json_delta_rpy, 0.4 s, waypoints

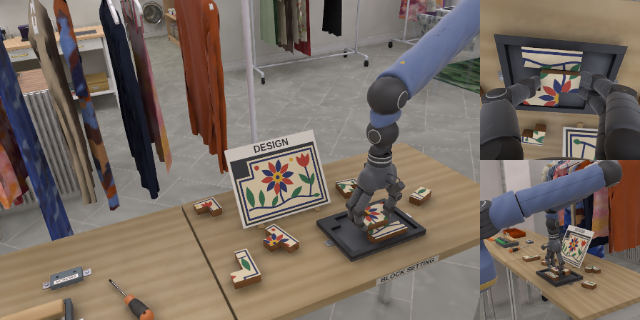R 561 -184 55, 0 0 -100, 33 94 0, 66, tips 0 -45 176, 15 44 178, -15 43 178. Base. Camera 102 671 764, 67 -57 -48, -67 -73 -8

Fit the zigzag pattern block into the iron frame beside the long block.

{"arm": {"position": {"x": -0.8, "y": 0.2, "z": -13.6}, "rotation": {"roll": 0.0, "pitch": -0.4, "yaw": 0.0}, "grip": 0.34, "thumb": {"thumb_x": 0.0, "thumb_y": 11.5, "thumb_z": -1.8}, "index": {"index_x": 0.0, "index_y": -8.8, "index_z": -1.0}, "middle": {"middle_x": 0.0, "middle_y": -8.8, "middle_z": -1.0}}}
